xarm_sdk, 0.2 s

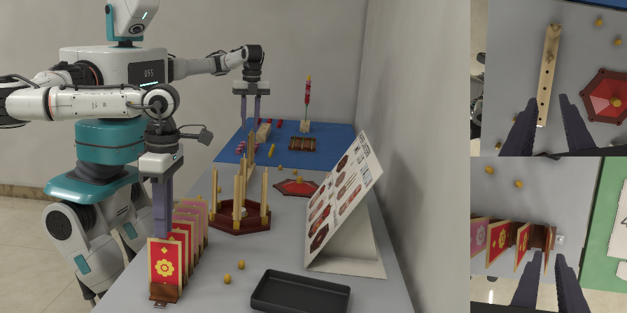R 452 -449 161, 0 0 -100, 18 -98 0, 20. L 364 329 211, 1 0 -100, 89 46 0, 32. Base. Camera 869 -1168 559, -33 90 -28, 93 36 3
right.set_servo_cartesian([451.5, -449.4, 161.4, 179.8, 0.0, 10.4])
right.set_gripper_position(133)
left.set_servo_cartesian([364.2, 328.6, 210.8, 179.8, 0.4, 117.7])
left.set_gripper_position(214)
base.move(0.0, 0.0, 0.0)

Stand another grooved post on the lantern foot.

right.set_servo_cartesian([451.4, -449.2, 161.3, 179.7, 0.0, 10.4])
left.set_servo_cartesian([350.7, 372.1, 207.8, 180.1, -0.3, 106.2])
base.move(-0.2, 0.0, 0.0)
